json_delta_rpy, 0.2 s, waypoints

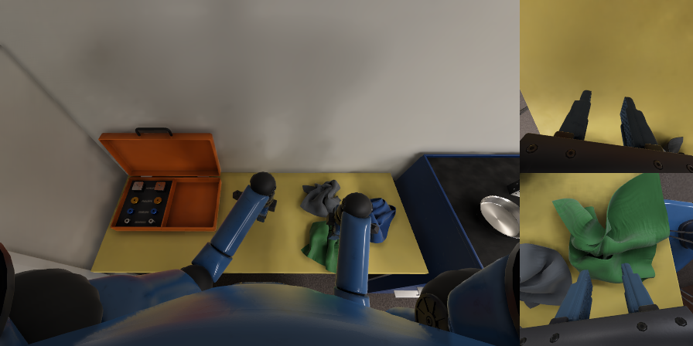R 347 -267 111, 1 1 -100, -98 22 -1, 41. L 414 -11 111, 0 -1 -100, 95 -31 1, 41. Base. Head 0 57. Camera 100 0 887, 54 0 -84, 0 -100 0

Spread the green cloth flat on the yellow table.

{"right": {"position": {"x": -0.7, "y": 13.5, "z": -2.2}, "rotation": {"roll": -0.2, "pitch": 0.3, "yaw": 6.8}}, "left": {"position": {"x": -6.7, "y": -29.9, "z": -2.4}, "rotation": {"roll": 0.0, "pitch": 0.0, "yaw": -6.8}}, "base": {"forward": 0.0, "left": 0.2, "turn_left": 0.0}}
